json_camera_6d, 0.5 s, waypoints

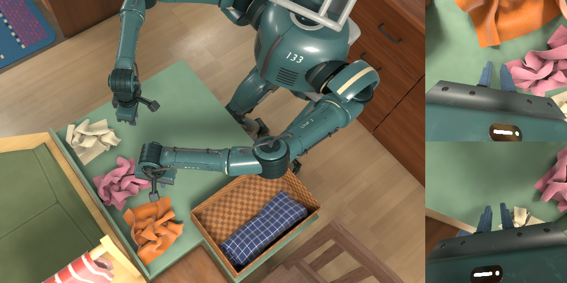R -247 -72 1280, -4 42 91, -15 90 -42, 19. L -164 125 1242, -4 41 91, -98 -18 4, 19. Base. Camera 1212, 4 -42 -91
{"right": {"position": [-0.247, -0.072, 1.280], "rotation": [0.989, 0.148, -0.027, -0.145, 0.896, -0.420], "gripper": 0.019}, "left": {"position": [-0.164, 0.125, 1.242], "rotation": [-0.182, 0.892, -0.414, -0.982, -0.183, 0.038], "gripper": 0.019}, "base": [0.000, 0.000, 0.000]}

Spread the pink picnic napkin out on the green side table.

{"right": {"position": [-0.247, -0.072, 1.280], "rotation": [0.989, 0.148, -0.027, -0.146, 0.896, -0.420], "gripper": 0.019}, "left": {"position": [-0.173, 0.130, 1.250], "rotation": [-0.183, 0.892, -0.414, -0.982, -0.184, 0.038], "gripper": 0.019}, "base": [0.000, 0.000, 0.000]}
